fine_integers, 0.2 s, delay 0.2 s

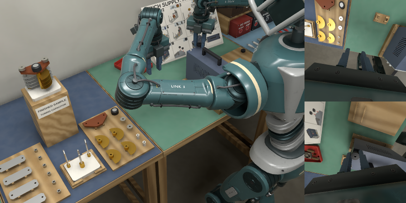R 489 -24 194, 0 0 -100, -87 -50 0, 23. L 373 298 271, 0 0 -100, 0 -100 0, 34. Base. Camera -458 839 1001, 63 -40 -67, -57 -82 -4
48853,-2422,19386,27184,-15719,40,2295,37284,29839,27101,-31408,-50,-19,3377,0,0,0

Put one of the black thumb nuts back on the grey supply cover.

48872,-2399,19394,25125,-18832,38,1767,37286,29842,27099,-31408,-50,-19,3377,-1,-2,0
